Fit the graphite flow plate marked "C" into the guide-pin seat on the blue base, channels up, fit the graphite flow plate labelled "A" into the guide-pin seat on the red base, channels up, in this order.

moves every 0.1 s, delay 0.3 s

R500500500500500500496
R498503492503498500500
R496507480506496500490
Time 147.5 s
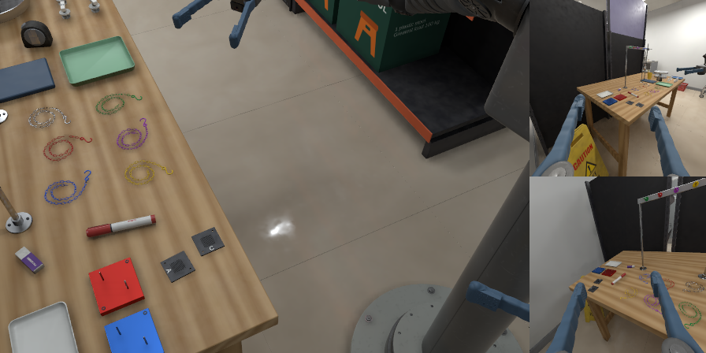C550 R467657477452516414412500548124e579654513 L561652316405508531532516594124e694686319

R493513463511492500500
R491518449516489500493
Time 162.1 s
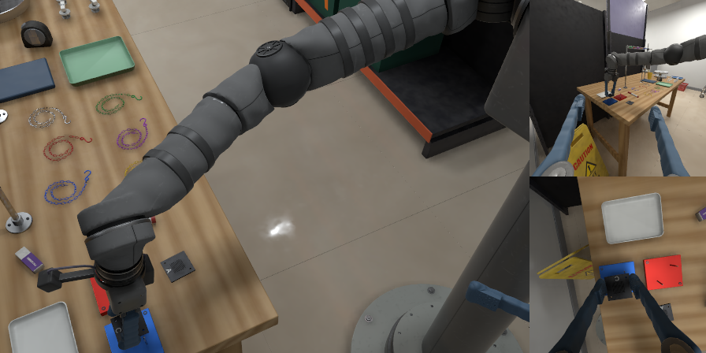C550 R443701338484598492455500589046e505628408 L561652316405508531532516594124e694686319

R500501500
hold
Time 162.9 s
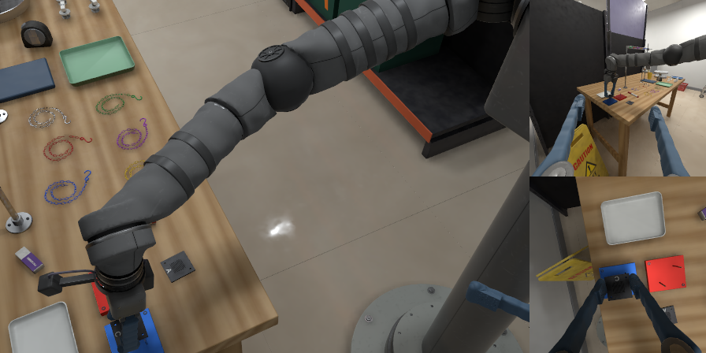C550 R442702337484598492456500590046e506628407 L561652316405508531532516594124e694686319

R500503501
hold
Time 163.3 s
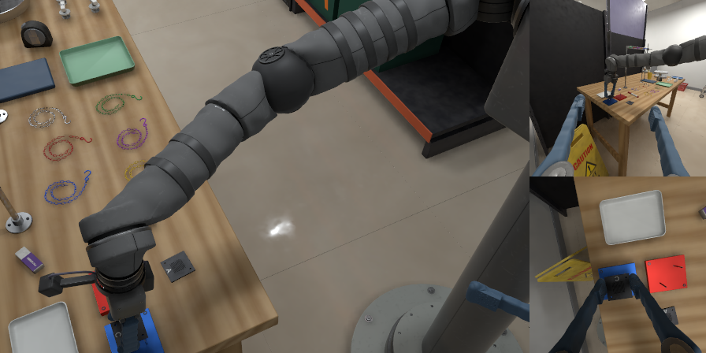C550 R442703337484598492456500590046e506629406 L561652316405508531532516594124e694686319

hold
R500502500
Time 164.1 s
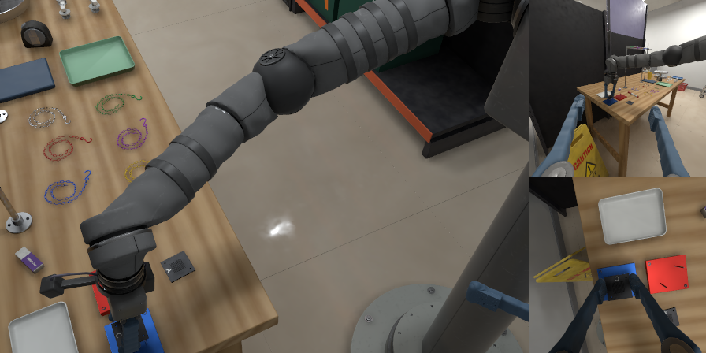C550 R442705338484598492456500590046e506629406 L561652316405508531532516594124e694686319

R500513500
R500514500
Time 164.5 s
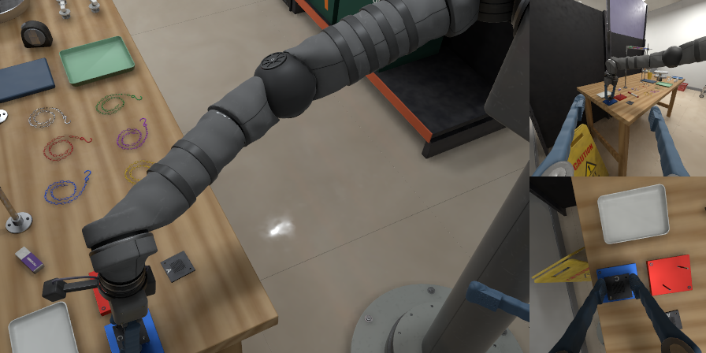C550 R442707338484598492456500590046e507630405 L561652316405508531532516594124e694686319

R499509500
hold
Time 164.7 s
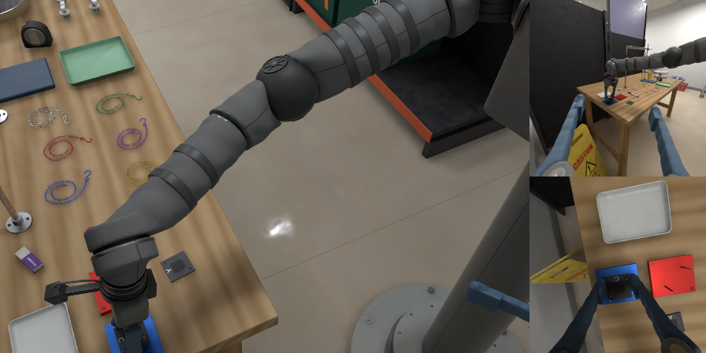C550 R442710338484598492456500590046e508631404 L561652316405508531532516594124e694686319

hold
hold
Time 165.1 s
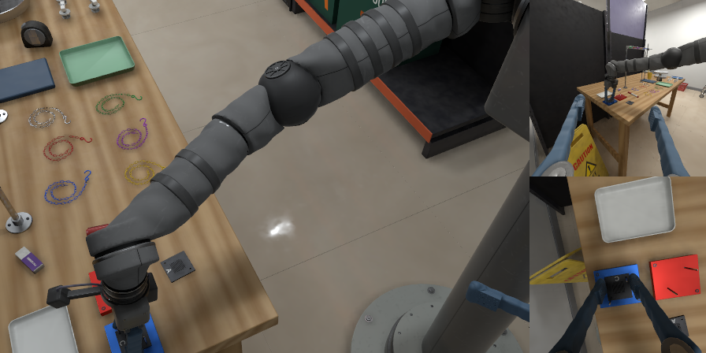C550 R442712337484598492457500590046e509632403 L561652316405508531532516594124e694686319

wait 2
R500502500500500500500
hold
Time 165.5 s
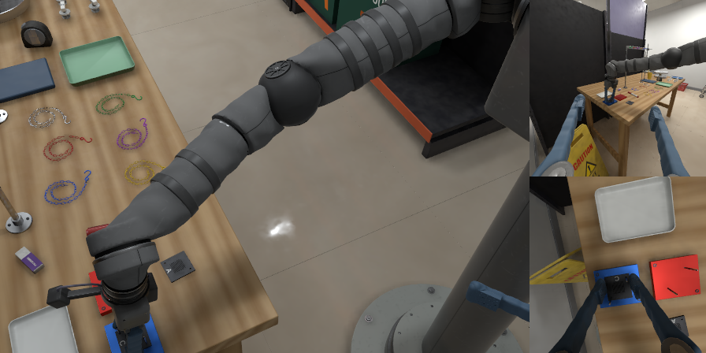C550 R442712337484598492456500590046e509632403 L561652316405508531532516594124e694686319

R501503498
R501497498
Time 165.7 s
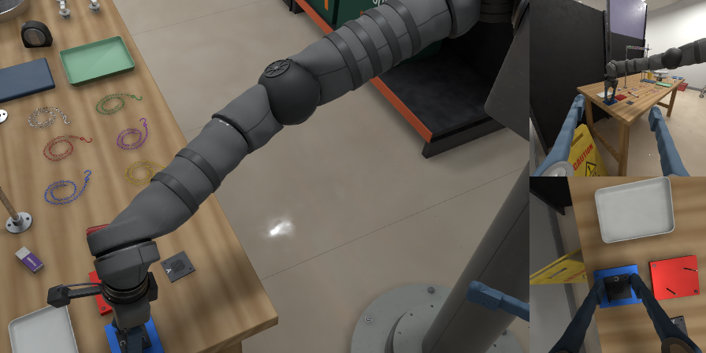C550 R442712338483598492456500590060e508632403 L561652316405508531532516594124e694686319

R501486498
R502472501
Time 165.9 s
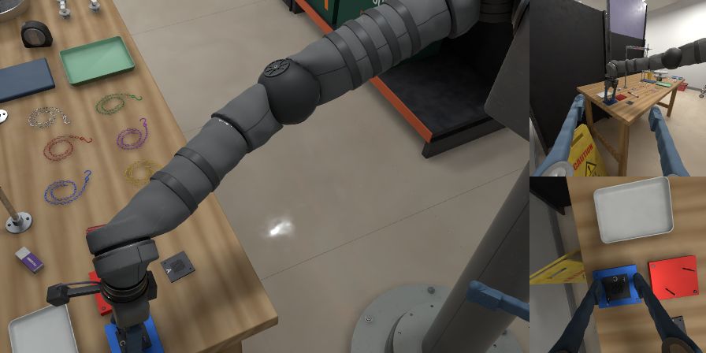C550 R442712338484598492456500590061e508632404 L561652316405508531532516594124e694686319

R503459507
R507461519500499500500
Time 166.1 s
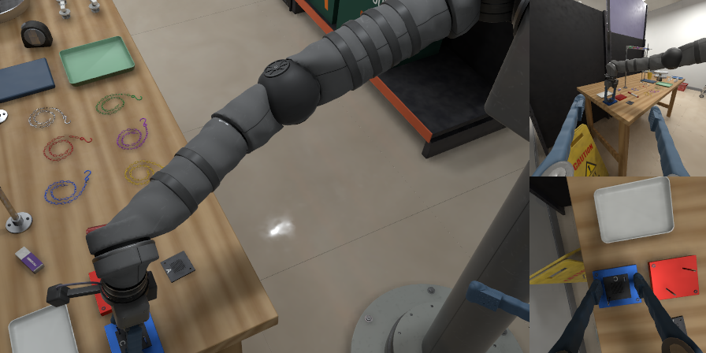C550 R442712338484598492456500590062e508632403 L561652316405508531532516594124e694686319

R513473535500497500500
R519487550500496500500
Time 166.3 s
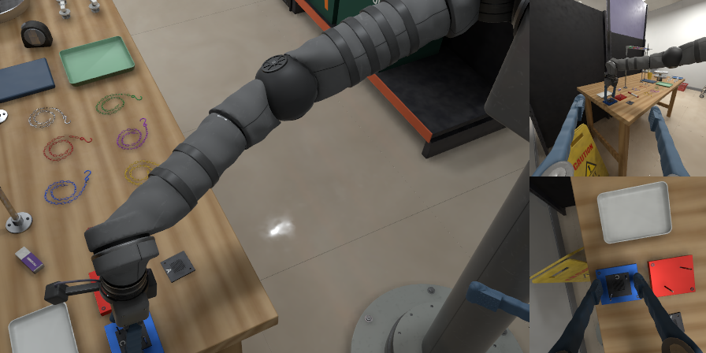C550 R442707338483598492456500590062e507631405 L561652316405508531532516594124e694686319

R523496559500495500500
R525499562500495499500
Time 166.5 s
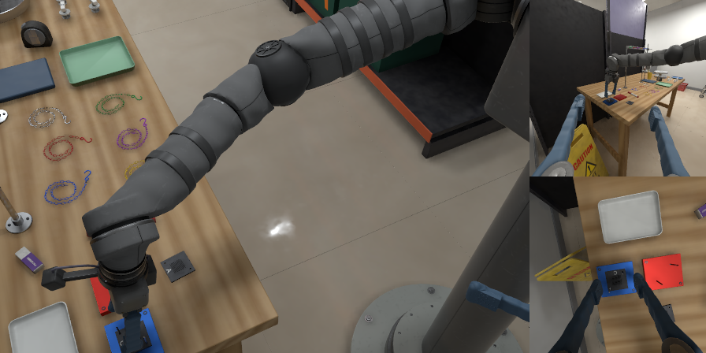C550 R443701340483598492456500590062e504629410 L561652316405508531532516594124e694686319

R525500562500495499500
R522504557500495499500
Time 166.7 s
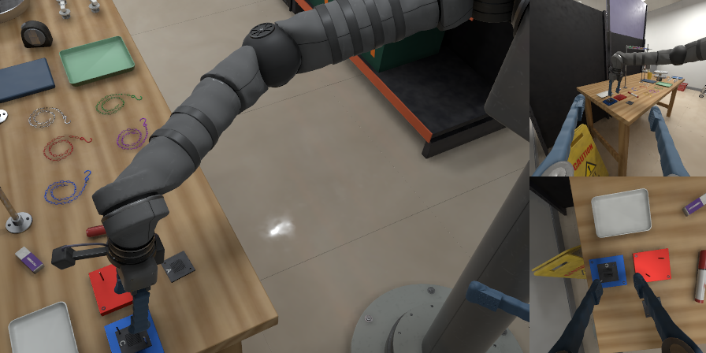C550 R446699348482598491454499589062e502628421 L561652316405508531532516594124e694686319

R519510548500496499500
R514516535500497499500
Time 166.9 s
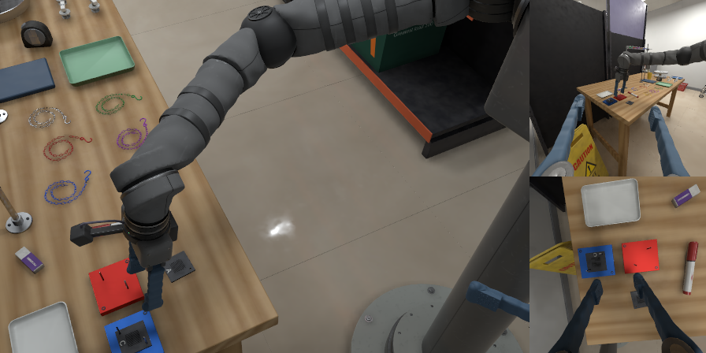C550 R450699358482598491451499587062e500629434 L561652316405508531532516594124e694686319

R509520521
R504519510
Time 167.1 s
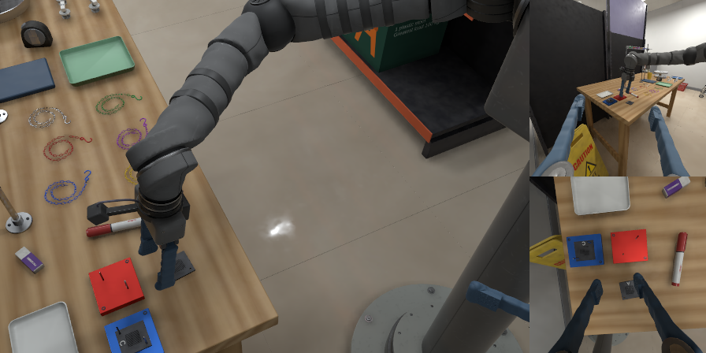C550 R453699367482598490449499586062e501629446 L561652316405508531532516594124e694686319

R501515503
hold
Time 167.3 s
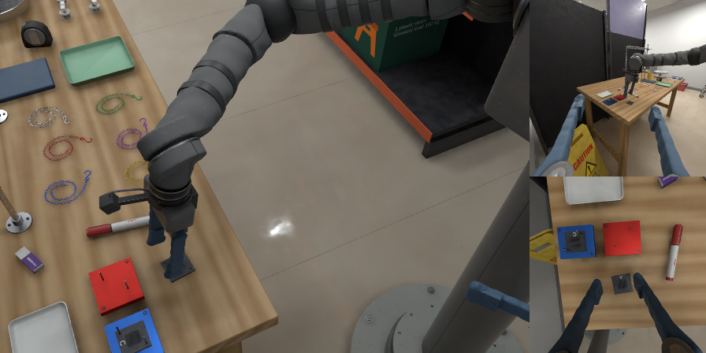C550 R455701372483598490448500585062e502630453 L561652316405508531532516594124e694686319

R500505500
hold
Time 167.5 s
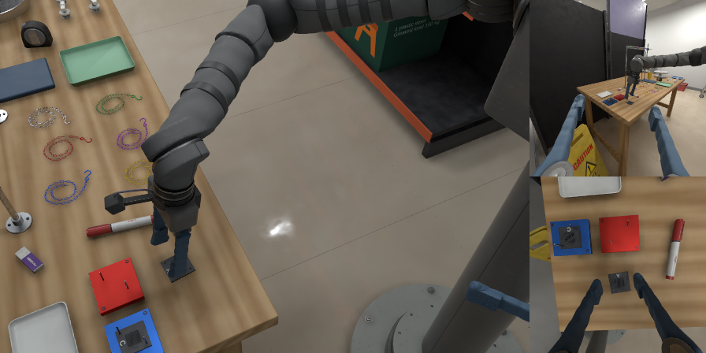C550 R456705374483598490447500585062e503631455 L561652316405508531532516594124e694686319

hold
hold
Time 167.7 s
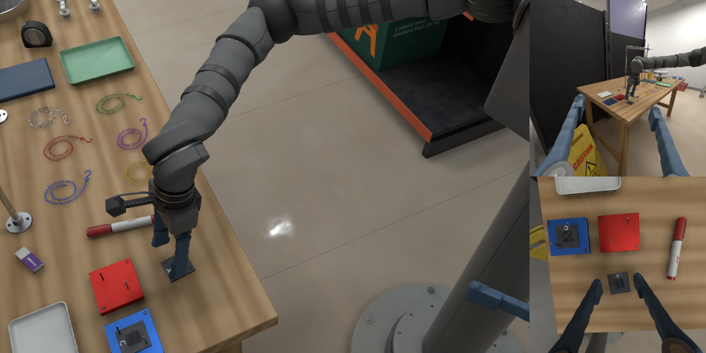C550 R456706374483598490447500585062e503632455 L561652316405508531532516594124e694686319

hold
R501509501500499500500
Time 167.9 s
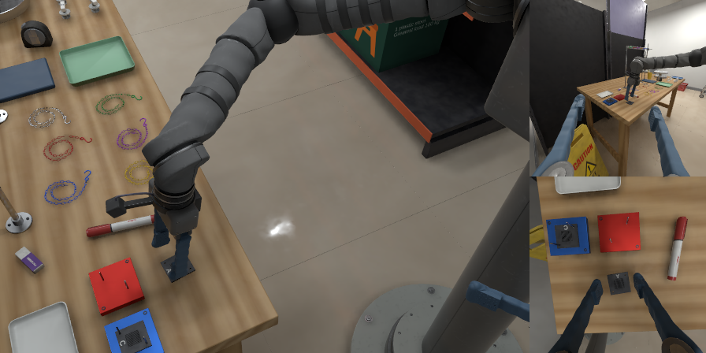C550 R456706374484598490447500585062e503632455 L561652316405508531532516594124e694686319

R501518501
R501524501e505514498
R500523500500499500500
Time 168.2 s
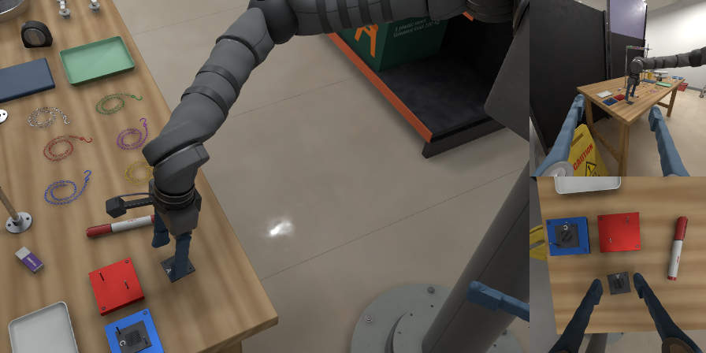C550 R456706374483598490447500585062e503632455 L561652316405508531532516594124e694686319

R500519500
R500514500
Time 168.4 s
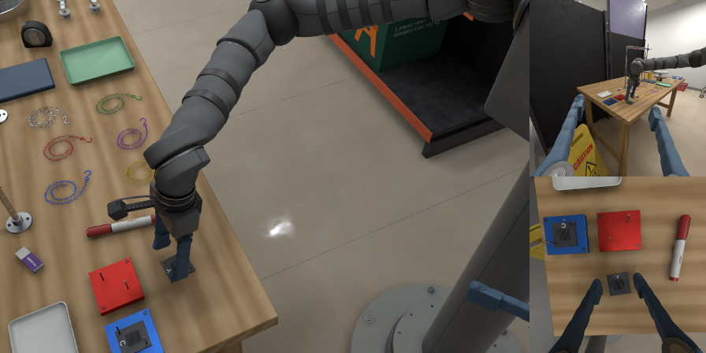C550 R456709374484598490447500585062e503633455 L561652316405508531532516594124e694686319

R500509500
hold
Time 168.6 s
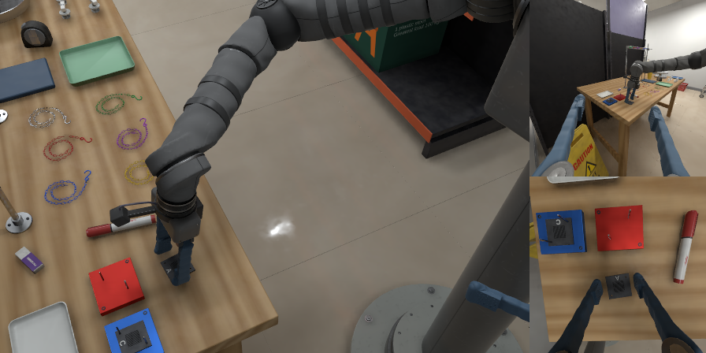C550 R456713374484598490446500584062e504635454 L561652316405508531532516594124e694686319

R500505500500500500490
R500505500500500500490
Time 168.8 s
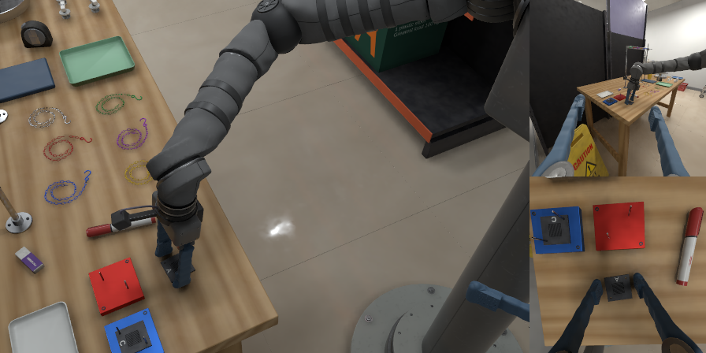C550 R456715374484598490446500584062e505636453 L561652316405508531532516594124e694686319

R500504500500500500490
hold
R501505500500500500484
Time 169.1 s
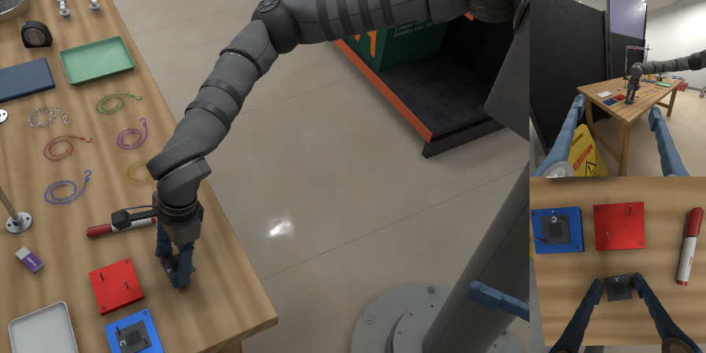C550 R456715374484598490446500584062e505637454 L561652316405508531532516594124e694686319

hold
R502505499
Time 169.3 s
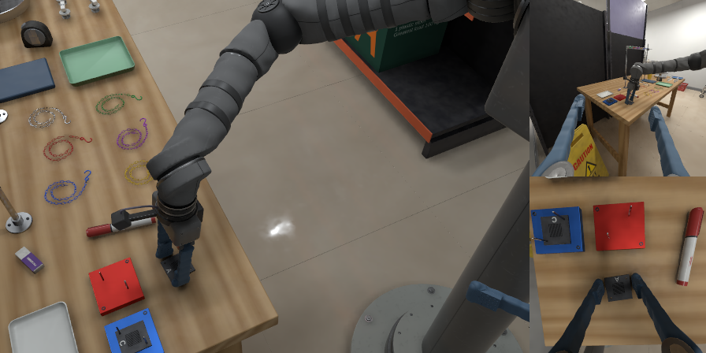C550 R456715374484598490446500584052e505637453 L561652316405508531532516594124e694686319

hold
R501504500500500500492
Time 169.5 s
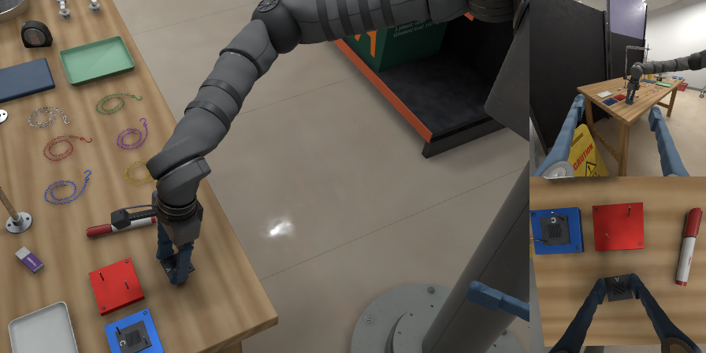C550 R456715374484598490446500584045e505636454 L561652316405508531532516594124e694686319

hold
hold
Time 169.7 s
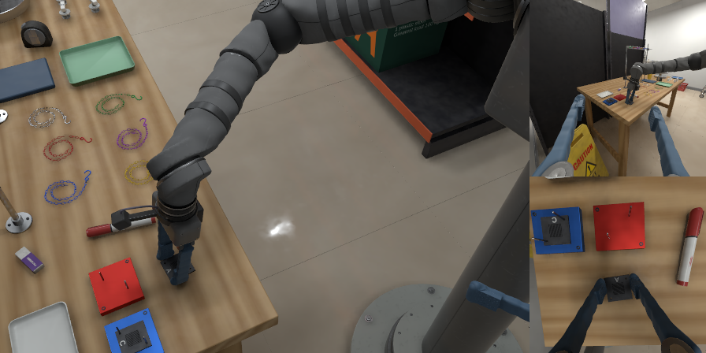C550 R456715374484598490446500584046e505637454 L561652316405508531532516594124e694686319

R501496500
R501486500
R500470500500501500500
R496456499
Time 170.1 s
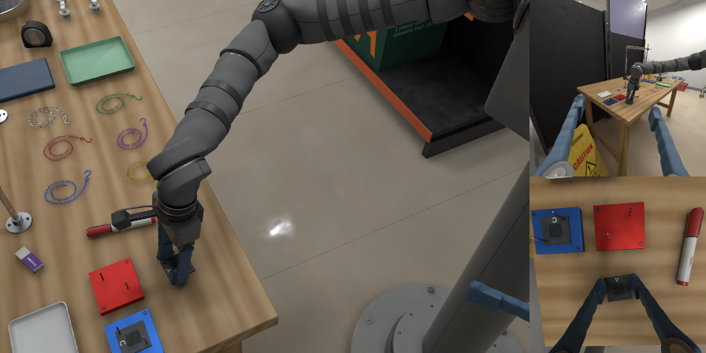C550 R456715374484598489446500584046e505637454 L561652316405508531532516594124e694686319

R483456494500503499500
R469464488500504499500
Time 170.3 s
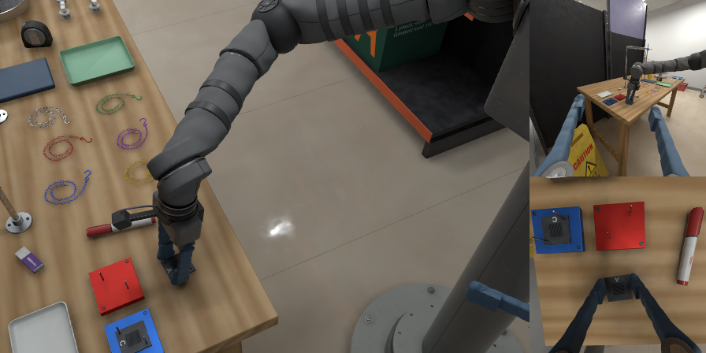C550 R456714374484598490446500584046e505636454 L561652316405508531532516594124e694686319

R453477481500505499500
R444487477500505500500
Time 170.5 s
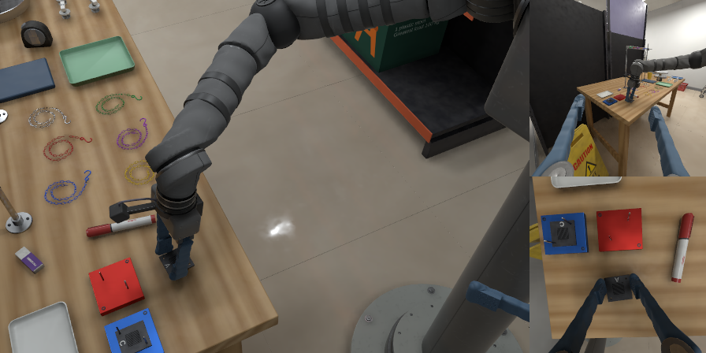C550 R456708374483598489447500585046e504633455 L561652316405508531532516594124e694686319

R443495477500505501500
R448500479500505502500
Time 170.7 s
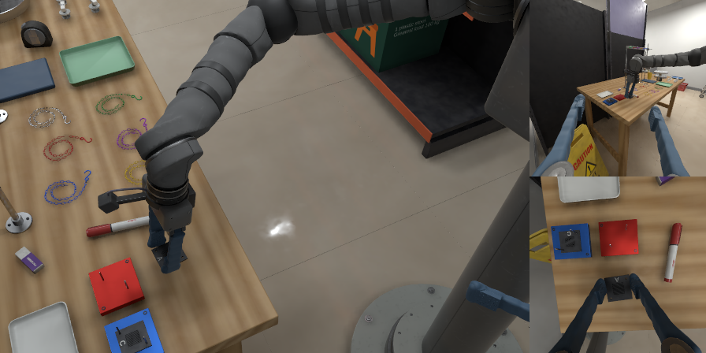C550 R452702373484598490448501586046e502630453 L561652316405508531532516594124e694686319

R462506485
R475511490
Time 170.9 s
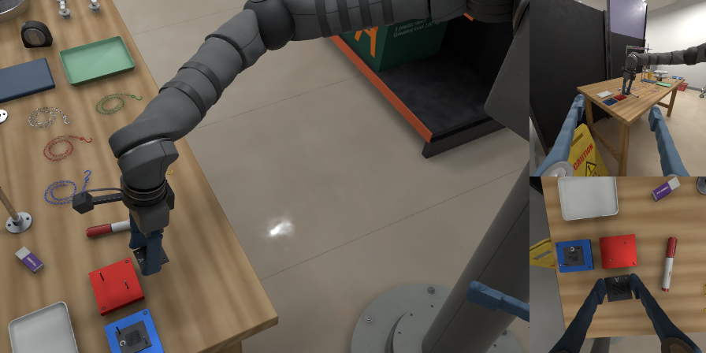C550 R444699369485598490451501587046e501629445 L561652316405508531532516594124e694686319

R487512495
R494509498
